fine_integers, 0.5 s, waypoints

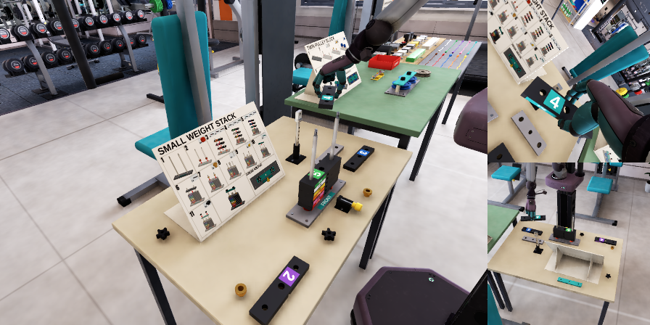R 559 41 279, 9 -6 -99, 84 54 5, 40, tips 16 19 125, 24 74 125, 7 74 125, -10 42 56, -22 42 51. Base. Camera 7 860 640, 66 -51 -56, -64 -77 -5
55944,4083,27940,14591,26582,-124,3953,1592,1906,12455,2407,7364,12535,655,7354,12515,-1049,4237,5605,-2197,4152,5127,0,0,0

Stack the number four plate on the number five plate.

45380,6669,34676,19545,23344,-605,2482,1817,6098,10857,2147,5125,11846,551,5241,11709,-1070,4262,5575,-2127,4073,5190,1,0,0
